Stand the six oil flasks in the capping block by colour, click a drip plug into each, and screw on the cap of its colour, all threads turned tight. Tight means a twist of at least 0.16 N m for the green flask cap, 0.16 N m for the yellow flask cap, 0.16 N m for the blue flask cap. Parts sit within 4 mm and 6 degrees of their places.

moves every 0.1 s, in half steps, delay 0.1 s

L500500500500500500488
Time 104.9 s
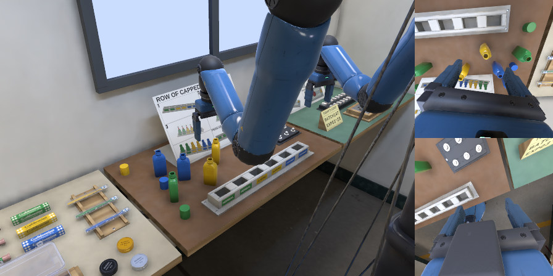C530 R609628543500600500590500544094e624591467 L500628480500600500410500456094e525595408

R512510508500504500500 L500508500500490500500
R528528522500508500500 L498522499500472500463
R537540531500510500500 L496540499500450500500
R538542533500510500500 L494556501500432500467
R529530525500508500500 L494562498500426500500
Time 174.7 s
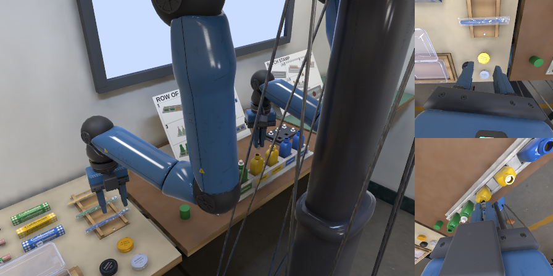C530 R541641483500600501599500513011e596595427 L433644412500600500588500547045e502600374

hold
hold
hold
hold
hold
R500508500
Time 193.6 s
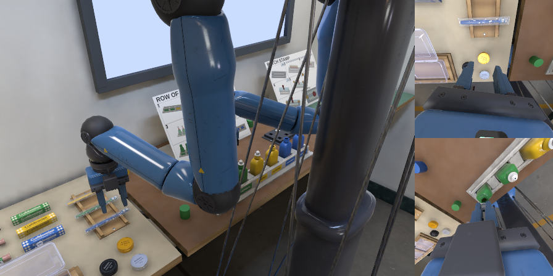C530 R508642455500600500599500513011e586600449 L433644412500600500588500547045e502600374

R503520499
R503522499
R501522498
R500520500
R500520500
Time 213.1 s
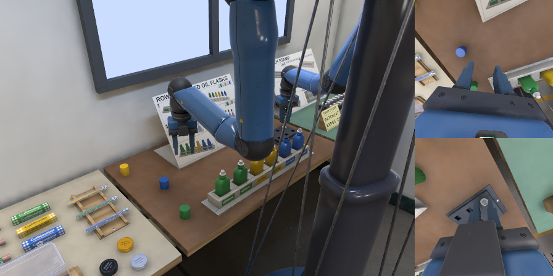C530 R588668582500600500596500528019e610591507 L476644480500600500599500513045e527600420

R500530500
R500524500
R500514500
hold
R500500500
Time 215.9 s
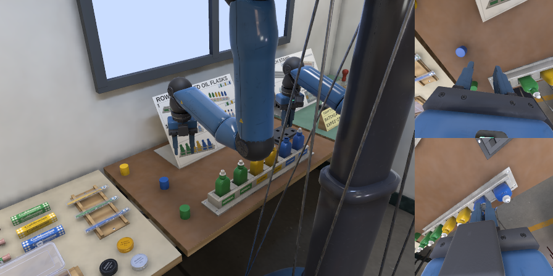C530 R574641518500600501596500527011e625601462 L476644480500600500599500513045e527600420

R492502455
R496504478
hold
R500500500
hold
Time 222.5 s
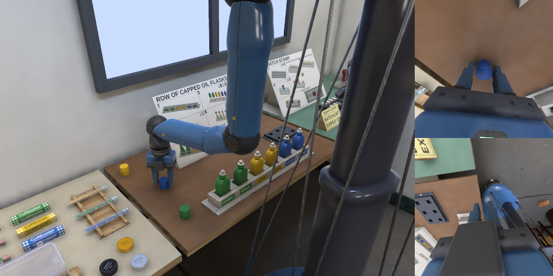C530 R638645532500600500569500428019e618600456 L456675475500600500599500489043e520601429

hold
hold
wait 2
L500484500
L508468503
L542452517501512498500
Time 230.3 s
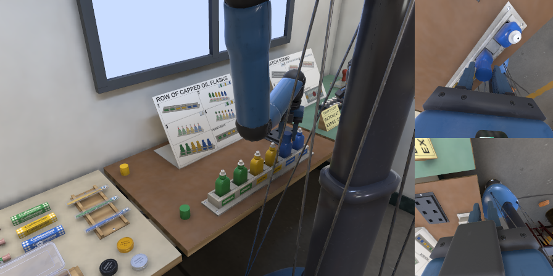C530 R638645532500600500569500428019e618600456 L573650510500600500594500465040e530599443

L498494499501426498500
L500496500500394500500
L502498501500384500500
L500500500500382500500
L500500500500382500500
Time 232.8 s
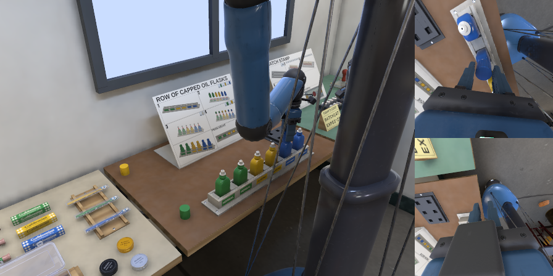C530 R638645532500600500569500428019e618600456 L573649510500600501534501406040e529599443

L500500500500410500482
L500500500500458500500
hold
hold
L500498500500500500500
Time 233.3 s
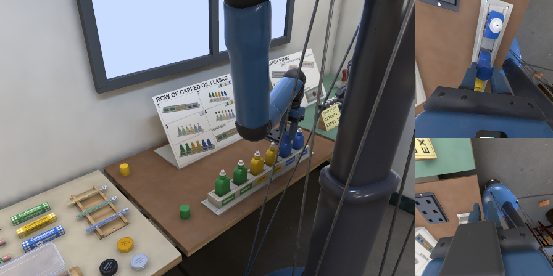C530 R638645532500600500569500428019e618600456 L573649510500600501569501428032e529599443

hold
L500500500500526500500
L500500500500574500500
L500500500500606500500
L500500500500616500500
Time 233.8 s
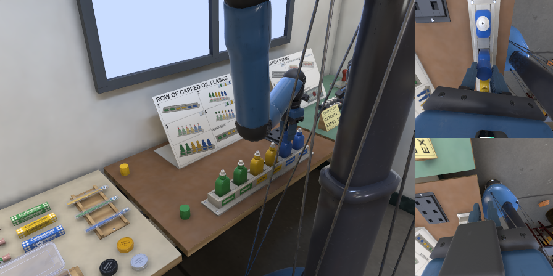C530 R638645532500600500569500428019e618600456 L573649510500600501528501404032e529599443

L500500500500618500500
L500500500500618500500
L500500500499618502500
L500500500501618503500
L498500499502616501500
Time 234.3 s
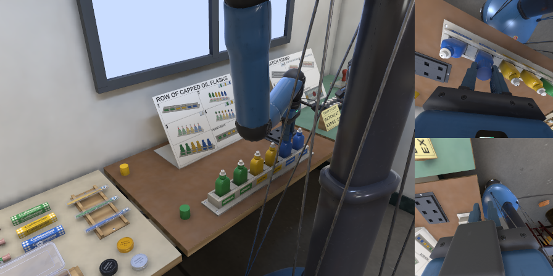C530 R638645532500600500569500428019e618600456 L573649510500600500433500426032e529599443

L498500499500616500500
L500500500499618502500
L500500500501618503500
L500500500502616501500
L500500500502616501500
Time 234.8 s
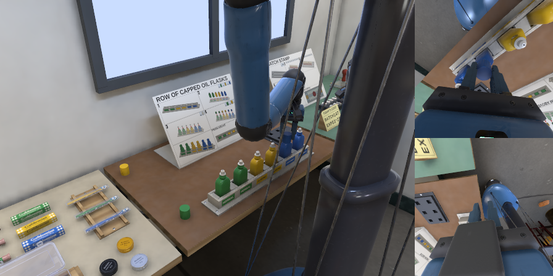C530 R638645532500600500569500428019e618600456 L573649510500600500404500527032e529599443

L500500500502618501500
L500500500502618501500
L499500502502618501500
L499500502502618501500
L499500502502618501500
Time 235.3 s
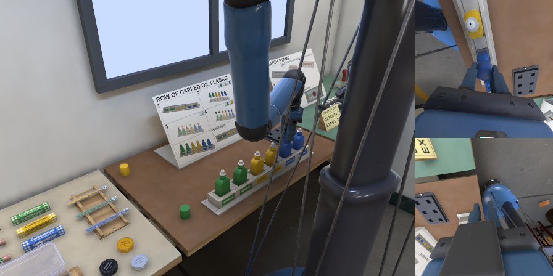C530 R638645532500600500569500428019e618600456 L573649510500600500483500599032e529599443

L500500500502618501500
L500500500502616501500
L500500500502616501500
L500500500500618500500
L500500500500618500500
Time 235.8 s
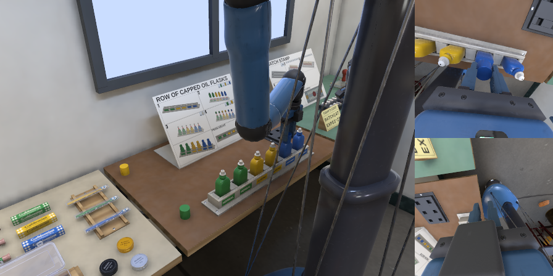C530 R638645532500600500569500428019e618600456 L573650510500600500581500558032e529599443

L500500500500618500500
L500500500500618500500
L500500500500590500500
L500500500500542500500
L500500500500510500500
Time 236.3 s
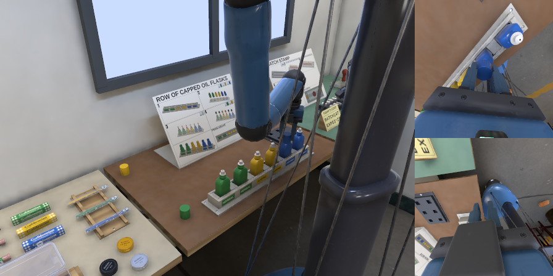C530 R638645532500600500569500428019e618600456 L573650510500600500594500467032e529599443

hold
hold
L500498500500500500510
L500498500500500500508
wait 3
L500500500
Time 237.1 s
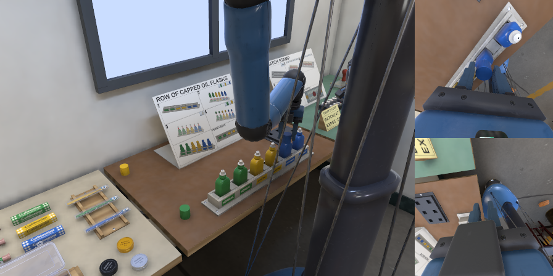C530 R638645532500600500569500428019e618600456 L573649510500600500594500466040e529599443

L500500500500474500500
L500500500500426500500
L500500500501394498500
L500500500501384498500
L500500500500384500500
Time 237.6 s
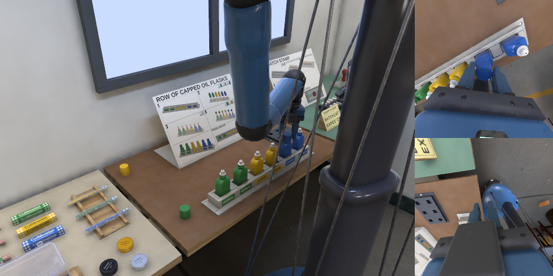C530 R638645532500600500569500428019e618600456 L573650510500600501599500513040e529599443

L500500500500382500500
L501500498500410500483
L501500498500458500500
hold
hold
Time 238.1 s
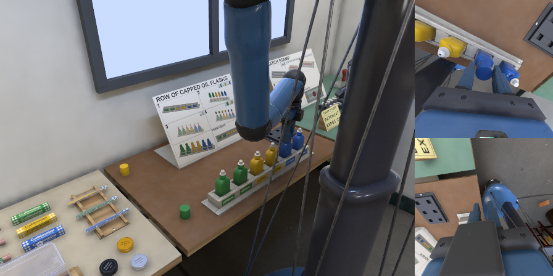C530 R638645532500600500569500428019e618600456 L573650510500600501555500583040e529599443

L500500500500500500500
hold
L498500499500526500500
L498500499500574500500
L500500500500606500500
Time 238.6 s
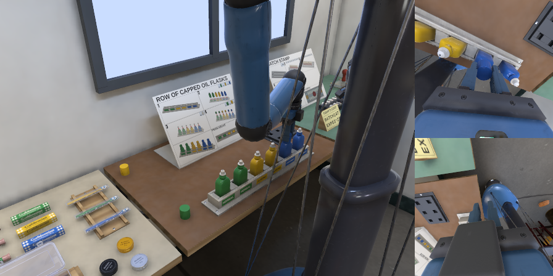C530 R638645532500600500569500428019e618600456 L573650510500600501561500579032e529599443

L500500500500616500500
L500500500500618500500
L500500500499618502500
L500500500499592502500
L500500500500546500500
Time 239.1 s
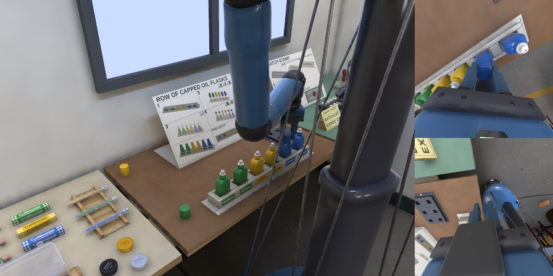C530 R638645532500600500569500428019e618600456 L573650510500600500599500485032e529599443

hold
hold
L500500500500502500511
hold
hold
hold
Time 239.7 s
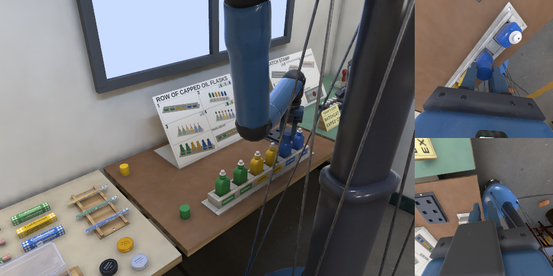C530 R638645532500600500569500428019e618600456 L573650510500600500594500466032e529599443

hold
hold
L498496499
L498480499
L496462499500496500500
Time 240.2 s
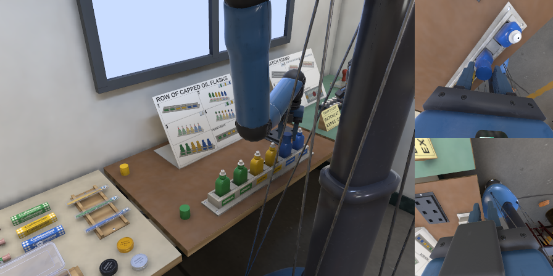C530 R638645532500600500569500428019e618600456 L573649510500600500594500465043e529599443

L475448497501470496500
L446444494502440494503
L411458487500424493500
L387478485499418494500
L375496484497418498500
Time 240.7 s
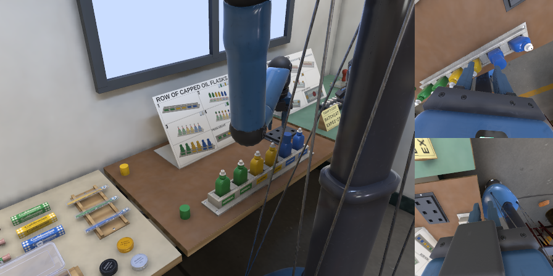C530 R638645532500600500569500428019e618600456 L558637508504600502599495511043e525600439

L373508483496422499500
L375514484496424499500
L374518486494426501503
L372520485493428503500
L373522483495428504500
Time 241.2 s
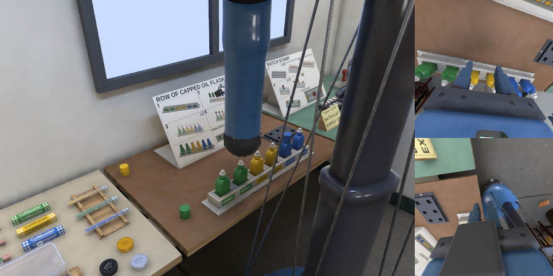C530 R638645532500600500569500428019e618600456 L524639504505600501567496574049e520601427

L375522484497428505500
L372522485497428505500
L374522486498430503500
L374524486498430503503
L373526487497428505500
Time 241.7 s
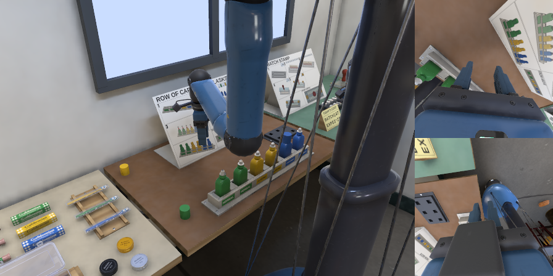C530 R638645532500600500569500428019e618600456 L486646499503600501499499600049e520601429

L374526488497430505500
L375526491498432503500
L372526495498430503500
L373528497499432504500
L374530500501434503500
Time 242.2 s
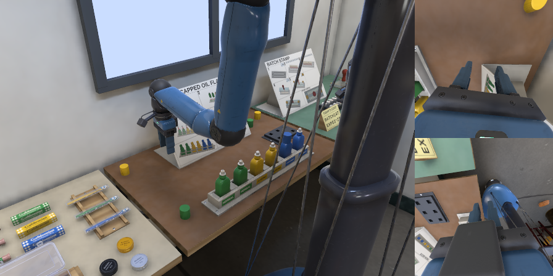C530 R638645532500600500569500428019e618600456 L452653498501600500438501579052e508599441

L376534504501436503500
L377534505501438503500
L386534506501442503500
L401532507501448503500
L429524504499462502500
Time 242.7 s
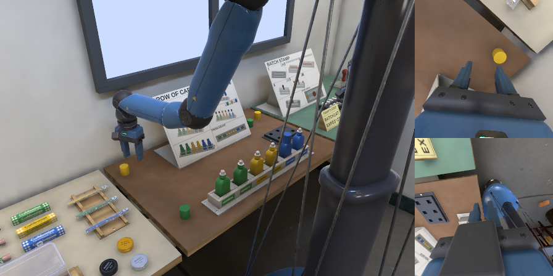C530 R638645532500600500569500428019e618600456 L423662499500600500407500538052e490593451

L457514502500478500500
L480506501502490501500
hold
hold
L500500500
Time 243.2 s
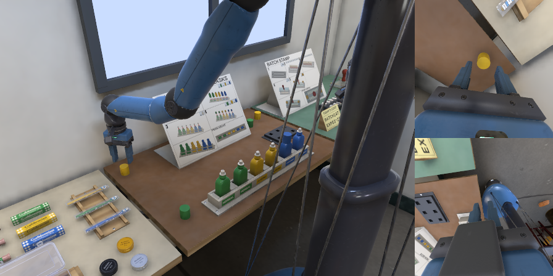C530 R638645532500600500569500428019e618600456 L415665499500600501403500524052e479587456

hold
hold
hold
hold
hold
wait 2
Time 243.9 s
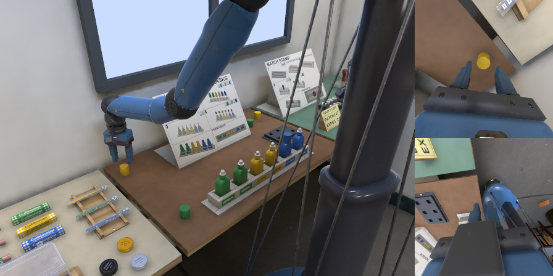C530 R638645532500600500569500428019e618600456 L415665499500600501403500524052e480587456

hold
L502500501
hold
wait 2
L499506497
L501514496500500500495
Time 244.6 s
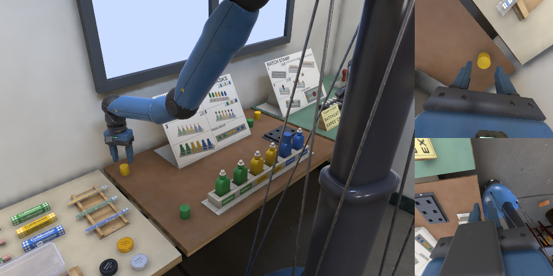C530 R638645532500600500569500428019e618600456 L415665499500600501403500524052e480587456

L501522496
L501530496498500499491
L499530497
L500526500
L500518500
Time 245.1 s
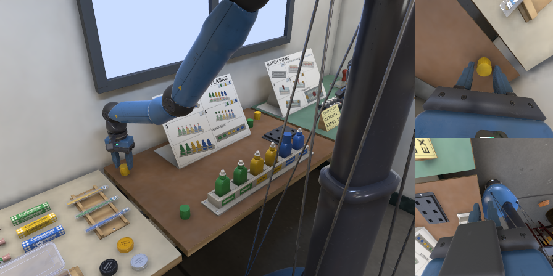C530 R638645532500600500569500428019e618600456 L415672498501600500403501524043e477585457

L501512498
L501506498
hold
L500500500
L500500500499500502479
hold
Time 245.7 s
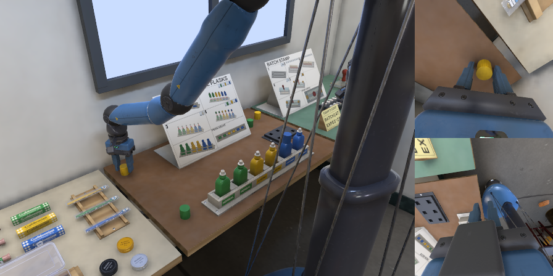C530 R638645532500600500569500428019e618600456 L415675498500600500403500524043e476584458

L500500500500500500500
hold
hold
hold
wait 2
L500484500
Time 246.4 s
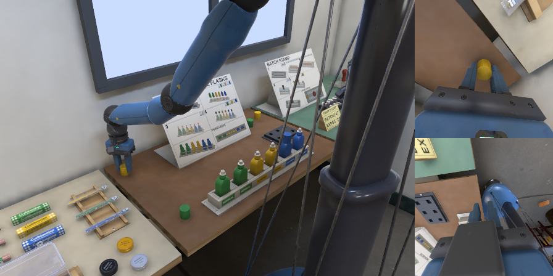C530 R638645532500600500569500428019e618600456 L415675498500600500403500524032e476584458

L506470499500494500500
L535460495500462500500
L565456491498428499500
L591456488498418499500
L608458485498420499500
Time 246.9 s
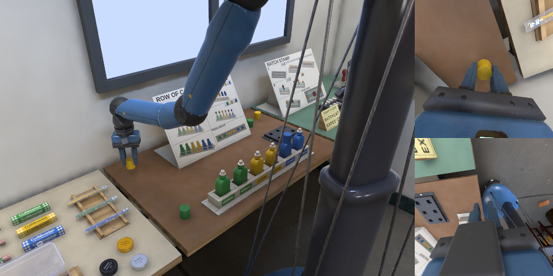C530 R638645532500600500569500428019e618600456 L424665497500600499401500488032e486591453

L615462482498424499500
L616464483498426499500
L615466485498428499500
L615468485497430498500
L618468484498432499500
